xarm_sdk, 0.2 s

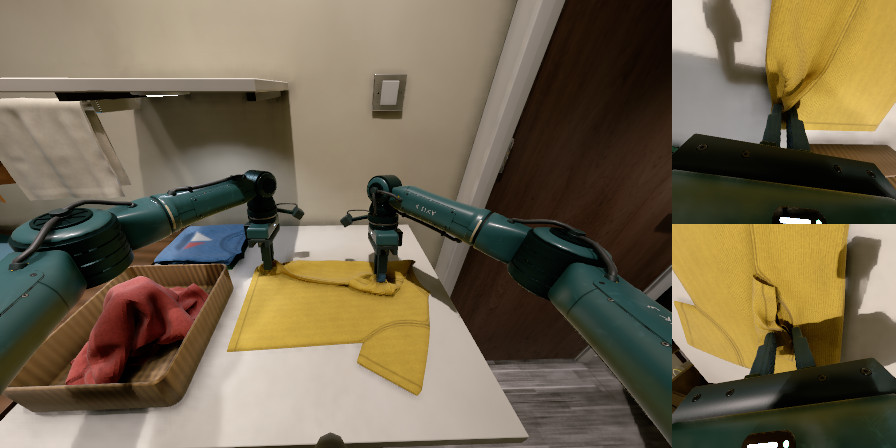R 526 -118 32, -27 0 -96, 96 1 -27, 23. L 572 165 31, -18 0 -98, -98 1 18, 9. Base. Head -1 31. Camera 119 -2 426, 85 -2 -52, -2 -100 0
right.set_servo_cartesian([526.4, -118.3, 32.5, -164.3, -0.3, 90.3])
right.set_gripper_position(180)
left.set_servo_cartesian([572.1, 165.4, 31.4, 169.6, 0.1, -90.8])
left.set_gripper_position(69)
base.move(0.0, 0.0, 0.0)
head.move(-1.2, 31.4)

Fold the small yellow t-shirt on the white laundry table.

right.set_gripper_position(102)
left.set_servo_cartesian([572.1, 165.5, 31.1, 169.6, 0.1, -90.7])
left.set_gripper_position(66)
base.move(-0.1, 0.0, 0.0)
